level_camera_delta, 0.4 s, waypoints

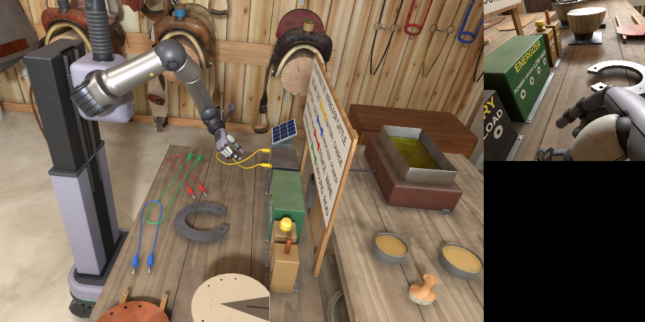R 39 641 1034, 79 60 -11, -22 10 -97, 16, tips 13 20 105, 13 59 105, 5 37 62, -8 34 56. Base. Camera 759, 4 54 84, 100 -7 0

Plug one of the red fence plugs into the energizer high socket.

R420511484515547534499t500500500i500500500m500500501r500500501 B500500500
